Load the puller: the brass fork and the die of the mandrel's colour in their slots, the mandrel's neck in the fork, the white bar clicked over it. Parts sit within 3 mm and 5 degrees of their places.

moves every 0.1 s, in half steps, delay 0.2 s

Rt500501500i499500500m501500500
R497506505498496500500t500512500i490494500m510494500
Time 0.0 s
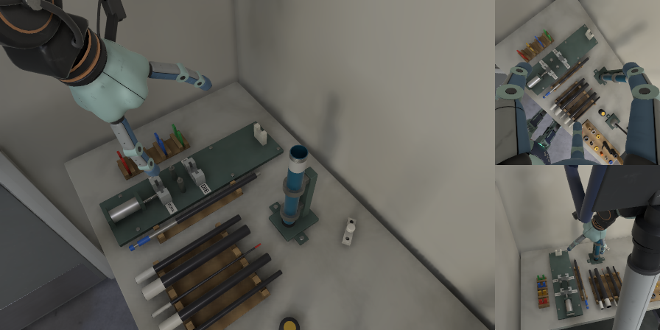C555 R467590335522590537583503445142t500418647i571541647m429541647e421493241

R491514510497490497500
R488520518497482495500t500511500i491495500m509495500
R484524523495478495500t500507499i491495499m509495499
R482528525495476495500t500506500i491495500m509495500
R482530525495476495500t500505500i491495500m509495500
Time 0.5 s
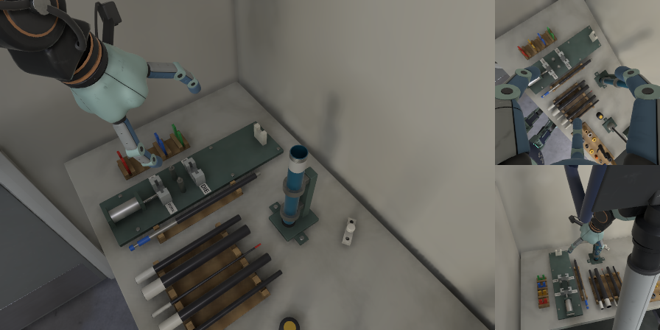C555 R465593338520591537589498455120t500432647i559534647m441534647e423494245

R482528525495478495500t500506500i490494500m510494500
R482526525495478495500t500507500i490494500m510494500
R482528525495476495500t500508500i490494500m510494500
R482528525495476493500t500508500i490494500m510494500
R482528525495476493500t500508500i490494500m510494500
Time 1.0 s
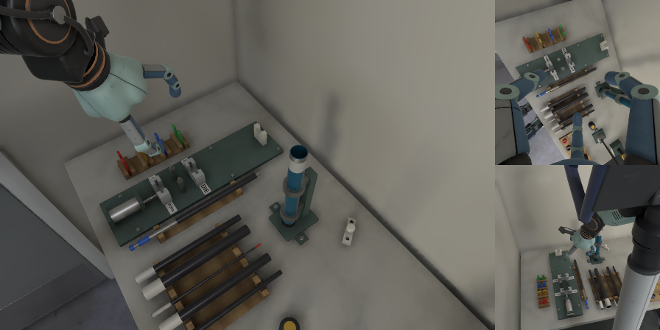C555 R460600344517592536596492473094t500441647i546526647m454526647e426495252

R482528525495476493500t500508500i490494500m510494500
R482528525497476495500t500508500i489494500m511494500
R482528525497476495500t500511500i489494500m511494500
R484528523497476493500t500512500i489494500m511494500
R482530523497476493500t500512500i489494500m511494500
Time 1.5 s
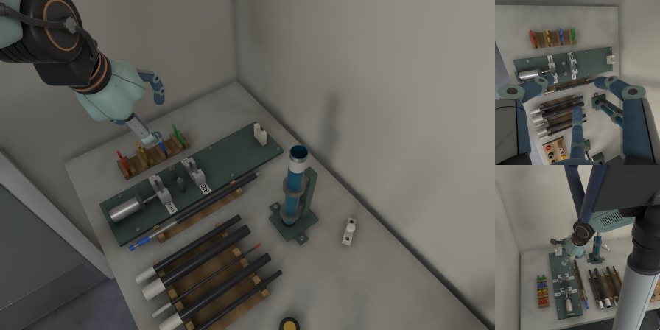C555 R455609351515592536599485498060t500454647i530517647m470517647e428498262

R482528525497478493500t500512500i489493500m511493500
R482526525497478493500t500513500i495497500m505497500
R482528525498476491500t500513500i495497500m505497500
R482528525498476491500t500513500i497498500m503498500
R482528525497476493500t500502499i494497498m506497498
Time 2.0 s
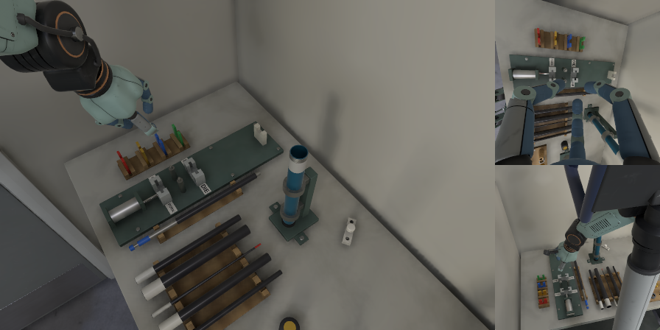C555 R450617358513592537596478520029t500474647i518510647m482510647e429501271

R482528523497476493500t500505497i489494495m511494495
R482528523497476493500t500503499i496498498m504498498
R482528525497476495500t500510497i492495496m508495496
R484528523495478497500t500512496i489494494m510494494
R484526523493478496500t500500502i505503503m495503503
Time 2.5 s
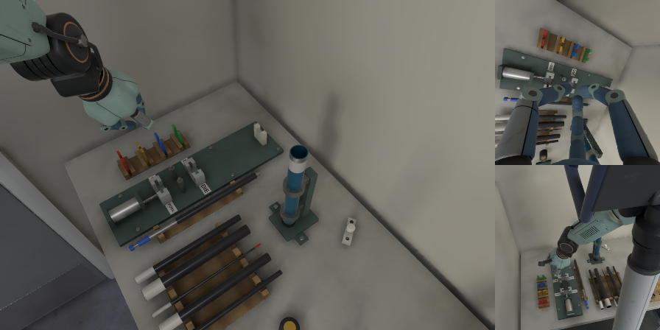C555 R445624364510592537587474542010t500483645i509506644m491506644e430505280

R482526523491478496500i508505504m492505504
R484524525490478498500
R484524523490478500500t500497501
R485524521488478499500
R485524521488478499500
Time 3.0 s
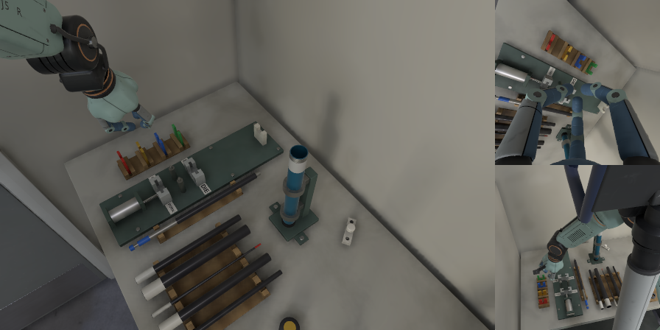C555 R440631371506595530576476561017t500484647i514508646m486508646e430511289

R485522521486480499500
R487522520486480499500
R487522520485482501500
R487522522485482501500
R487524522485480501500
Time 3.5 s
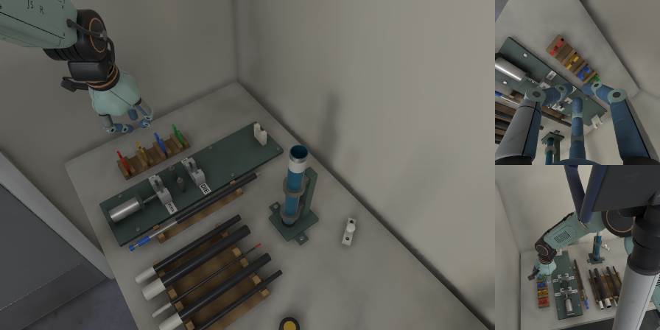C555 R436638376502598518562485577018t500483647i514508646m486508646e430519299

R487528520486480499500
R487532520484482498500
R487542520486482499500
R488554518487484501500
R493552513492490500500
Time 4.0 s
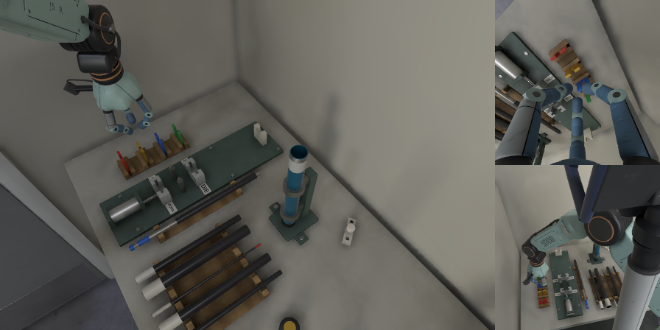C555 R433646381500600504547496588018t500483647i514508646m486508646e428530309

R497538505496496499500
R498524500
R500510500
hold
hold
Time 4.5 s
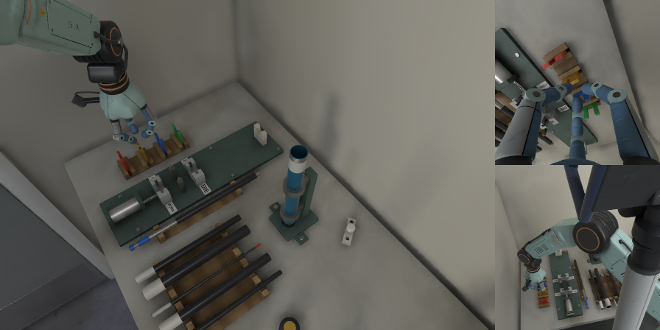C555 R432655382500600500543500590018t500483647i514508646m486508646e428538315

R498502498
R493512496500498500500
R487522495
R489528495
R494530499
R498530500
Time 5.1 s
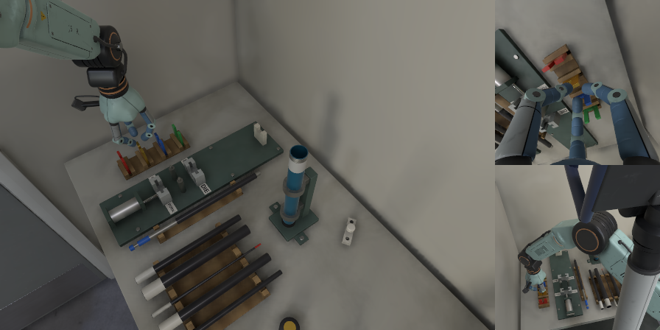C555 R430658381500600500542500591018t500483647i514508646m486508646e427539316

R500526500
R500514500
hold
hold
Rt500505500i496498500m504498500
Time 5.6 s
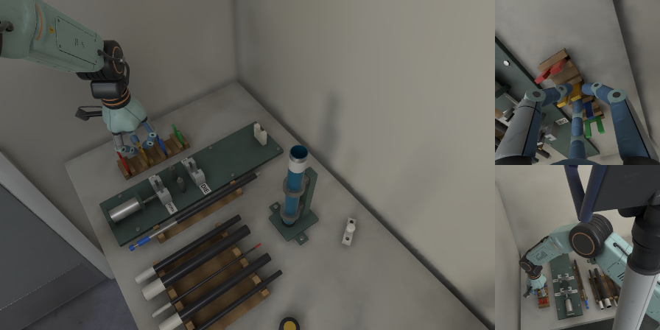C555 R429664381500600500542500591018t500483647i514508646m486508646e427542318

hold
Rt500505500i496497500
Rt500505500i496497500m504497500
Rt500505500i496497500m504497500
Rt500503500i495497500m504497500
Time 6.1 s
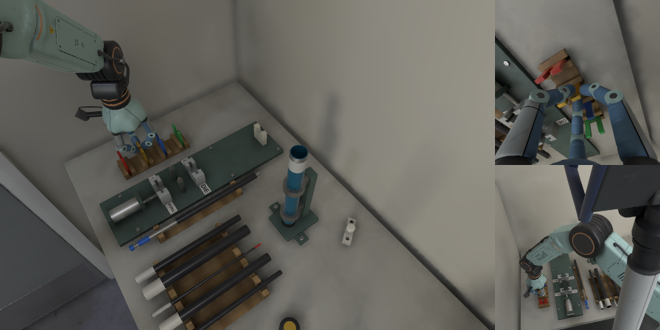C555 R429664381500600500542500591008t500488647i511506647m489506647e427542318

R500502500t500504498i495498497m505497497
Rt500509494i489494492m511494492
Rt500514492i484491488m517490488
Rt500514492i484491489m517490488
Ri486492491m515489489
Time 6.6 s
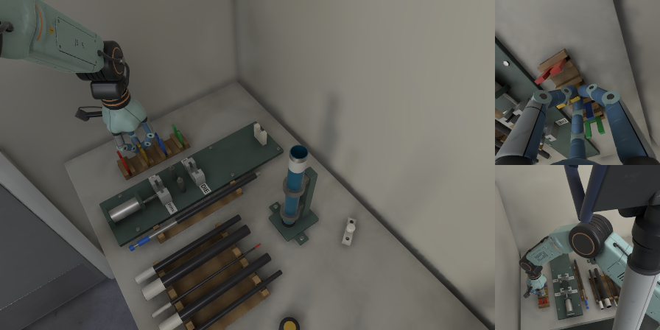C555 R429664381500600500542500591003t500491646i507504646m492506646e427542318

hold
hold
R500484500
R502466498
R506448491
R510442482498500500500
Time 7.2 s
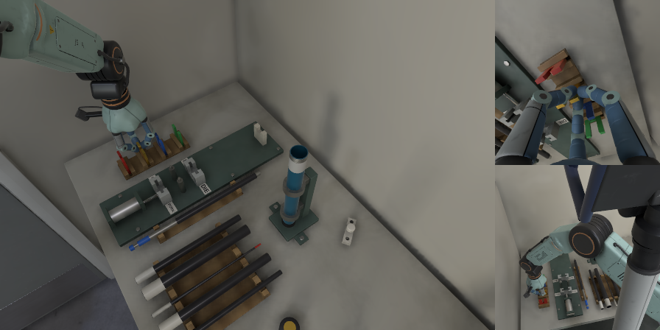C555 R429662381500600500542500591001t500491646i506504645m492506646e427540316

R524450460495500497500
R537470439493500494500i488493492m514488489
R543486428493500494500
R546494424491500496500
R540500431491500496500
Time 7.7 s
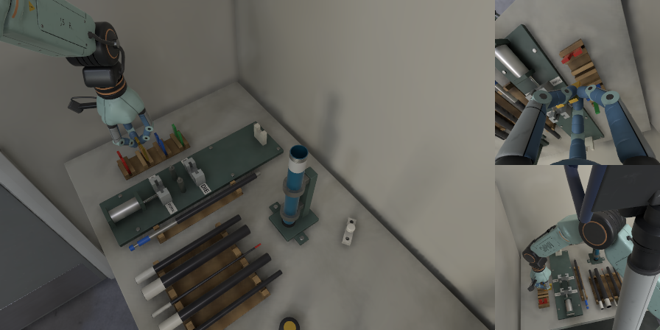C555 R436651371503600497542502591001t500491646i506503645m492506646e430529308

R534502442493500494500
R523508464m514487489
R510514484496500499500
R503512495
hold
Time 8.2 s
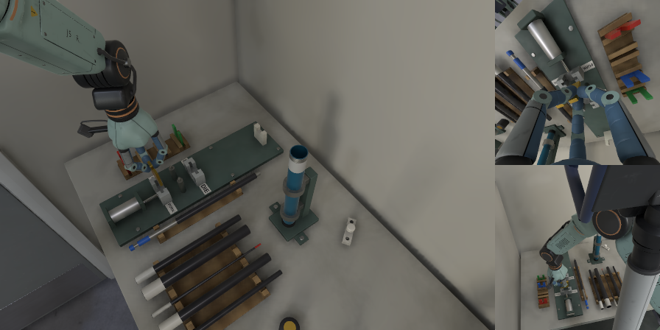C555 R445652356506599492542505591001t500491646i506503645m492505646e434525304

Ri489494493m514486489
hold
hold
R496500499
R495502497498502502500
hold
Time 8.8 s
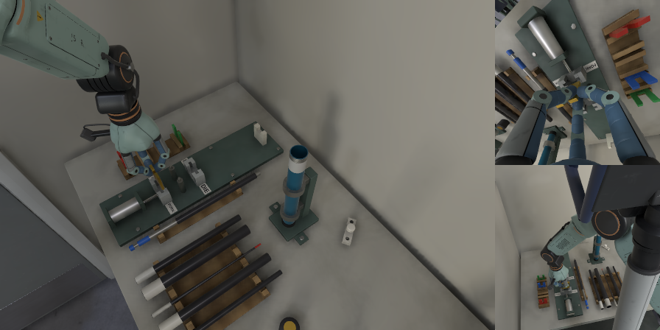C555 R445653356506599491542506591001t500491646i506503645m492505646e434526304

R498502500
R500504500t499514492i490494494m514485489
R500504500
R500504500
R500504500
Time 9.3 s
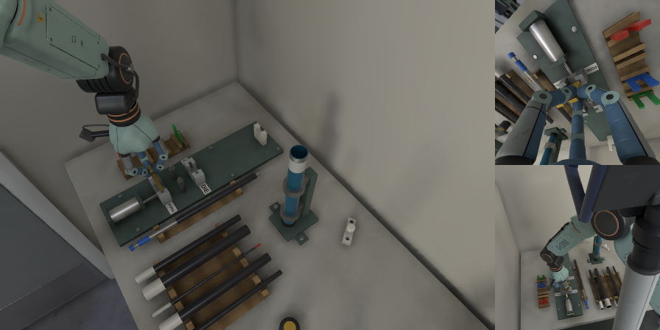C555 R444654355506599490543507590001t500491646i506503645m492505646e434527305

R500504500
R500504500
R500504500
R500504500
Ri491495495m514485488
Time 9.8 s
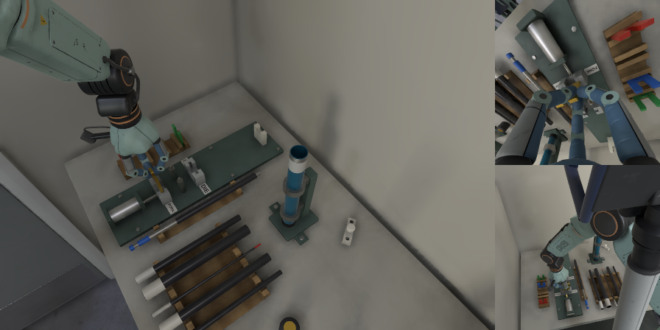C555 R444655355506599490543507590001t500491646i506503645m492505646e434527305

hold
R500500500
hold
R500502500
R500510500500502500500
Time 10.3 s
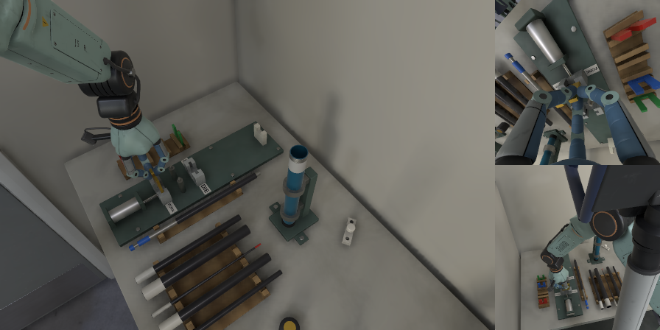C555 R444656355506599490543507590001t500491646i506503645m492505646e434528305

R500518500t499514491i492495495m514484488
R502522500502500502500
R502522500
R500512500
hold
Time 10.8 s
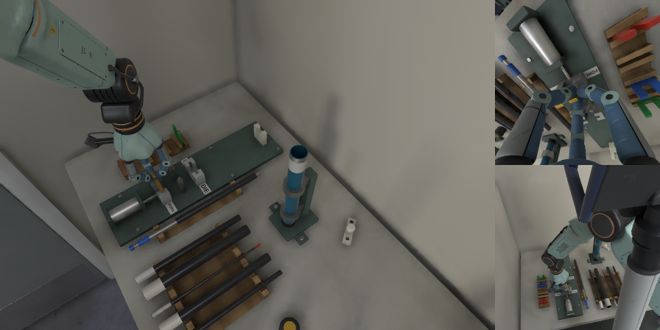C555 R444660355504599490543507590001t500491646i506503645m492505646e435530307

hold
R500500500
Rt499511494i494497497m512490492
Rt500504498i498499499m504496497
Rt500499500i501501500m499500500
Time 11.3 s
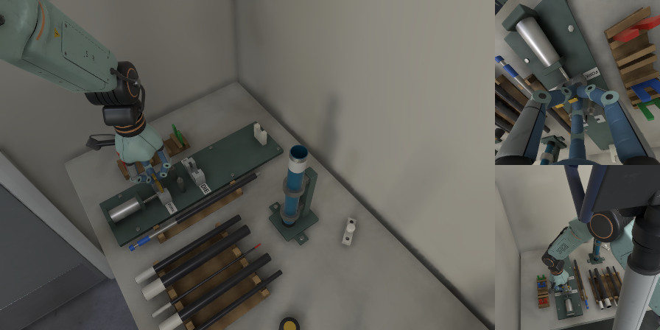C555 R444661355504599490543507590001t500491646i506503645m492505646e435531308

Rt500497500i503502500m497501500
Rt500495500i504503500m496502500
Rt500494500i507504501m495503500
Rm495503500
Rt500498500m497501500
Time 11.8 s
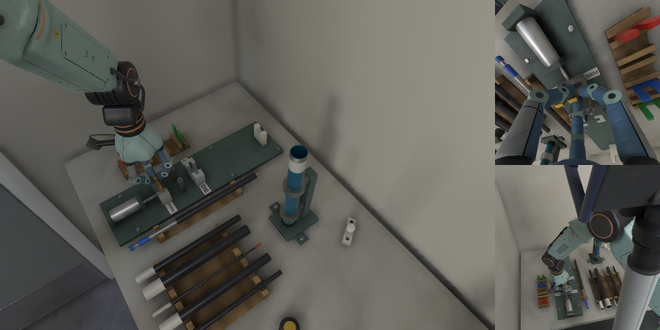C555 R444661355504599490543507590011t500485646i510506645m488507646e435531308

hold
Ri501501500
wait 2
R500484500
R499466504
R497456522502500500500
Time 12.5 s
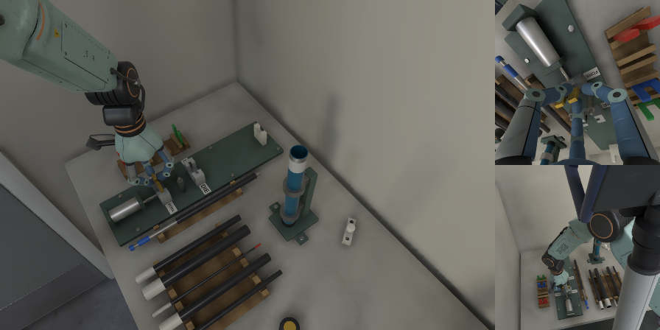C555 R444660355504599490543507590018t500483646i514508646m485508646e435530307

R494458544504500501500
R491476568505500503500
R489494586507498504500
R487504593507498504500
R488506590507498504500
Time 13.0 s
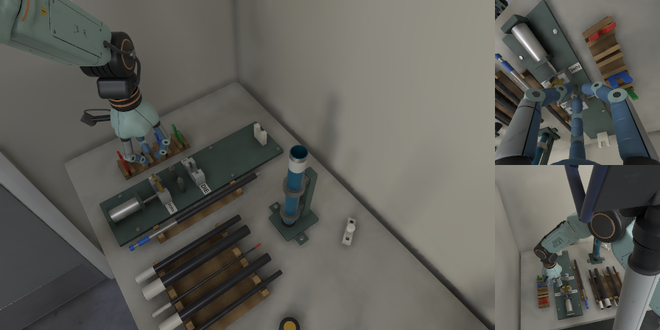C555 R442652369503600494543504590018t500483646i514508646m485508646e433531309

R490510578507498504500
R492514562508500502500
R495518538506500501500
R497520514
R500514502
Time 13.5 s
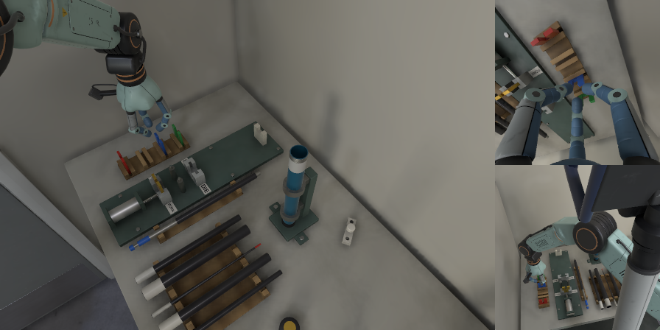C555 R439655388500600499542501591018t500483646i514508646m485508646e431543317

hold
hold
hold
R502512500
R504524501
R504528501
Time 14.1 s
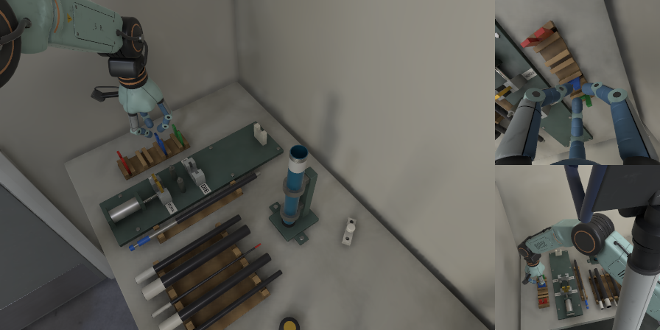C555 R439657388500600500542500591018t500483646i514508646m485508646e431545318

R502524500
R500522500
R500520500
R500512500
hold
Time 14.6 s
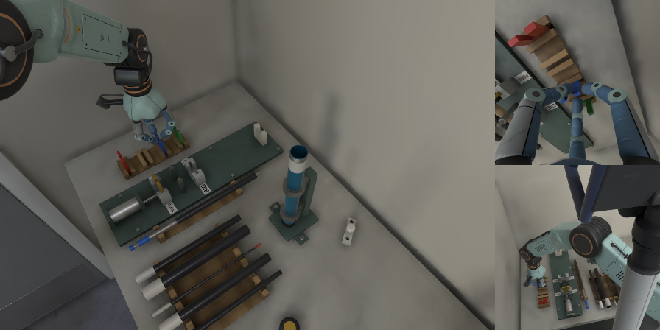C555 R440663388500600500542500591018t500483646i514508646m485508646e432549320

hold
Rt500504500i496498500m503499500
hold
Rt500504500
Rt500504500i496498500m503498500
Rt500504500i496498500m503498500
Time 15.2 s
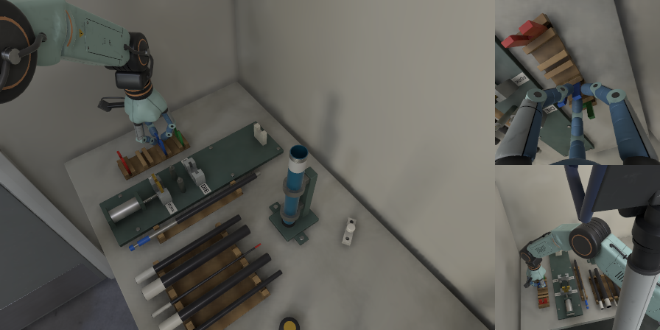C555 R440664388500600500542500591012t500486646i512507646m487507646e432549320

Rt500504500i496497500
Rt500501500i500499500m504498500
Rt500503498i496497497m503498498
Rt500508495i490494493m510494494
Rt500512493i485492490m514492490
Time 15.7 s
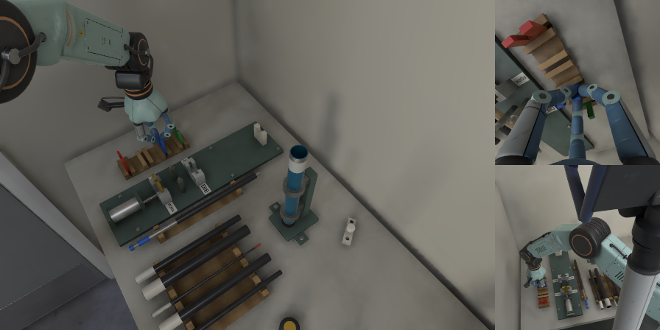C555 R440664388500600500542500591006t500489647i509505647m490506647e432549320

Rt500509496i489494494m510494494
Ri491495495
Rt500508496m509493494
Ri492495495
hold
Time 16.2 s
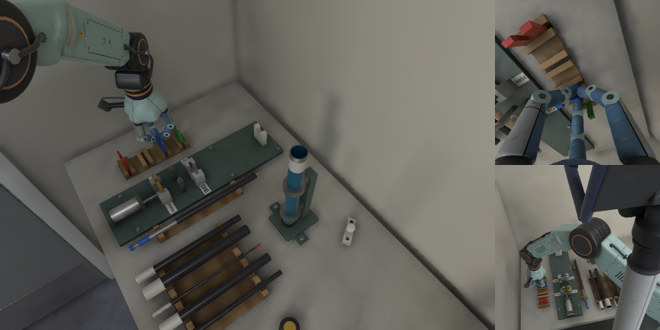C555 R440664388500600500542500591002t500491646i506504645m491506645e432549320

R500492500
R500476500
R503458497
R510442490498500498500m509492494
R526446477497500497500t500510495i491494495m511490493
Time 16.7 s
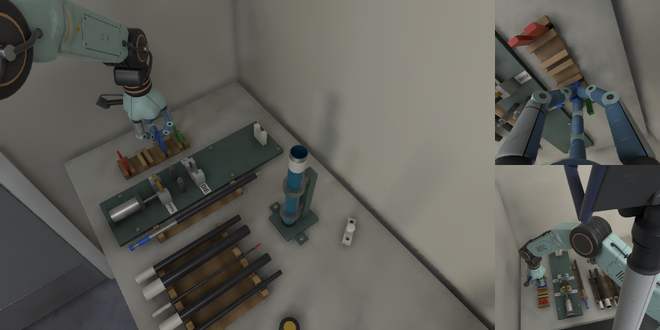C555 R440660388500600500542500591002t500491646i506504645m491506645e432546318

R546462459495500497500t500511494i489494493m512489491
R562480446493500496500t500513493i488493492m514488490
R567492441491500494500
R564498443491500494500
R555500449491500494500i489493493
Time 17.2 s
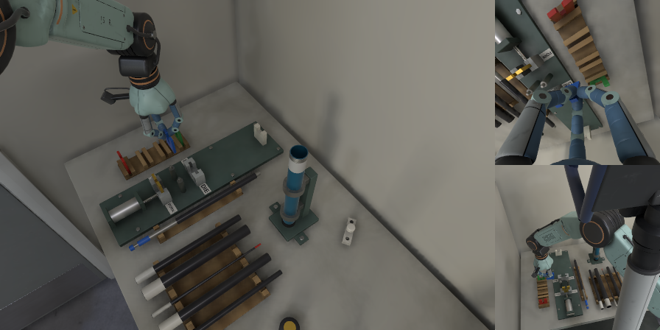C555 R453651377504600495542503591001t500491646i505503645m491505645e437537311

R542506460
R523512479
R510512492498500500500
R502508498
R500502500
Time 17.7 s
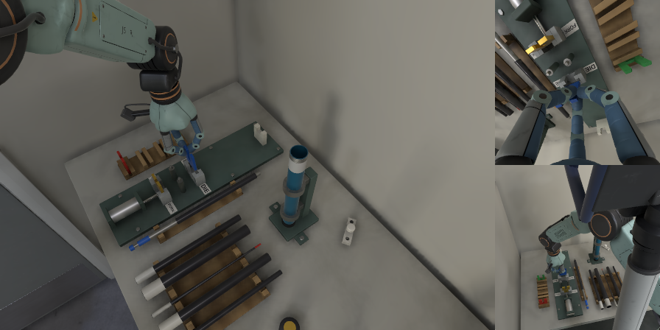C555 R463653368506599491542505591001t500491646i505503645m491505645e441535309

hold
Ri490494494m514488489
R500500500498500498500
R500502502498498498500
R500504502498496498500
R500506502
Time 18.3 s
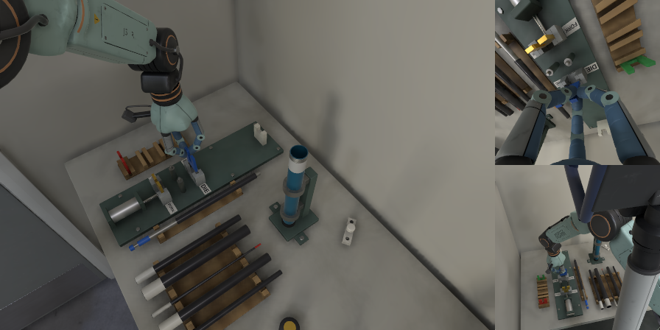C555 R463653368507599490542506591001t500491646i505503645m491505645e441536309

R498504500
R498504500
R500504500t499513492m514487489
R500506500
R500504500
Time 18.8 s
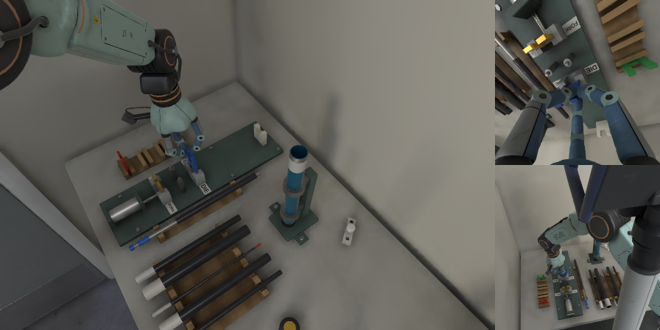C555 R463655368508599490540506591001t500491646i505503645m491505645e441537310

R500504500
Rt499513492i491495494
R500502500
hold
hold
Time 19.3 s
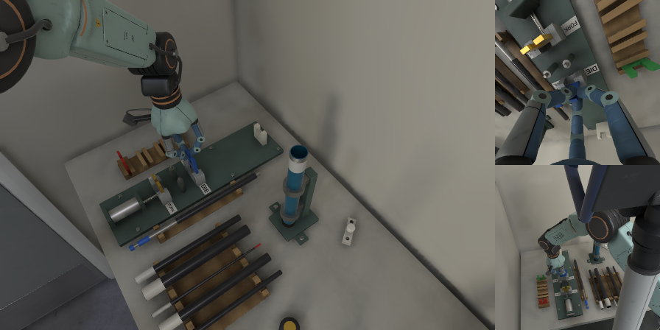C555 R463656369508599490540506591001t500491645i505503645m491505645e441538310

Rt499514492i492495495m514486488
R500504500502500500500
R500514500
R500520498502498500500t499513493m514487489
R500524500
R500518500502498500500t499514492
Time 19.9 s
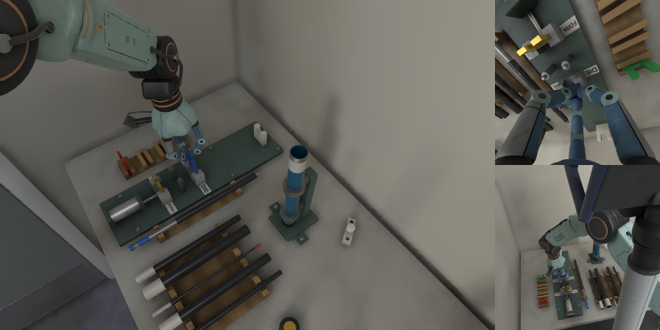C555 R463658368508599491540505592001t500491645i505503645m491504645e442539311

Rt499514492i493496496m515486488
hold
R500500498
hold
R500500500t499507496i496498498m508493495
Rt500499500i499500500m501500500
